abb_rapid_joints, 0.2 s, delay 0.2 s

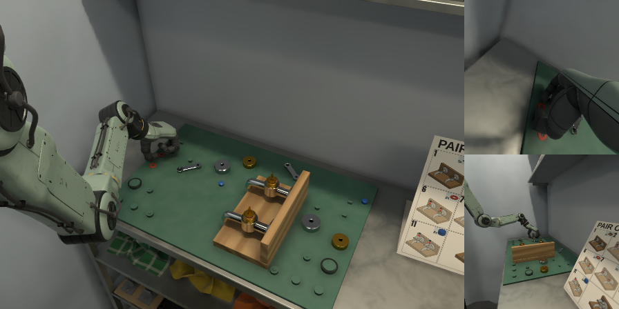R joints -43 17 78 -28 -71 51, 574 347 8, 0 0 -100, 100 -8 0, 11, tips 22 35 129, 23 77 131, 8 53 89, -13 49 80. Torso joints 755. Base. Camera 7 -443 841, 56 49 -66, 64 -77 -3
MoveAbsJ [-42.5,17.4,78.0,-28.2,-70.6,50.9], vmax, fine, tool0;
g_MoveTo 10.6;
Set_thumb [22.4,35.1,128.9];
Set_index [23.3,77.0,130.6];
Set_middle [8.2,52.8,89.1];
Set_ring [-13.3,48.5,79.7];
Set_torso [755.1];
Set_base [0.0,0.0,0.0];

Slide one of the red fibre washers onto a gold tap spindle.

MoveAbsJ [-42.5,17.5,77.9,-27.7,-70.8,50.7], vmax, fine, tool0;
g_MoveTo 3.4;
Set_thumb [22.4,40.1,128.9];
Set_index [24.3,72.2,130.7];
Set_middle [8.2,52.4,88.8];
Set_ring [-13.3,48.8,79.7];
Set_base [0.2,0.0,0.0];
